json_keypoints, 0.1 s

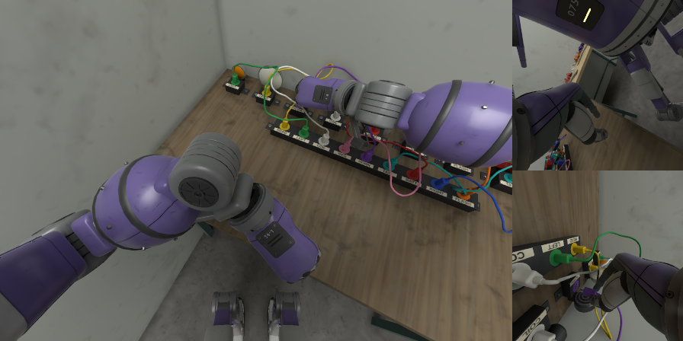R 590 -142 87, 79 -16 -59, 20 98 0, 2, tips 16 35 124, 17 58 125, 6 45 63, -10 43 56. L 205 -68 95, 17 -38 -91, 83 55 -8, 15, tips 15 -26 124, 15 -67 126, 6 -44 75, -10 -40 66. Base. Head 0 62. Camera 155 0 482, 47 0 -88, 0 -100 0
{"right": {"points": [494.9, -122.4, 158.6, 587.4, -152.4, 87.5, 591.8, -130.8, 87.5], "thumb": [15.9, 34.6, 123.6], "index": [16.8, 57.9, 124.6], "middle": [6.4, 45.2, 62.5], "ring": [-10.1, 43.3, 55.7]}, "left": {"points": [185.1, -21.5, 204.3, 219.3, -58.0, 93.8, 190.6, -77.1, 96.7], "thumb": [15.1, -26.0, 124.5], "index": [14.9, -67.5, 125.6], "middle": [6.4, -43.5, 74.5], "ring": [-9.8, -40.1, 66.0]}, "base": [0.0, 0.0, 0.000], "head": [0.001, 1.080]}

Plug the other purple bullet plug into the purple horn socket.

{"right": {"points": [502.6, -115.8, 146.6, 597.3, -145.4, 78.4, 601.3, -125.8, 78.4], "thumb": [16.9, 52.6, 117.6], "index": [18.8, 40.9, 117.6], "middle": [6.4, 45.2, 62.4], "ring": [-10.1, 43.4, 55.8]}, "left": {"points": [185.1, -21.4, 204.1, 219.2, -57.9, 93.6, 190.7, -77.0, 96.5], "thumb": [15.3, -25.8, 124.4], "index": [14.7, -67.5, 125.6], "middle": [6.3, -43.5, 75.0], "ring": [-9.6, -40.1, 65.8]}, "base": [-0.2, -0.1, 0.000]}
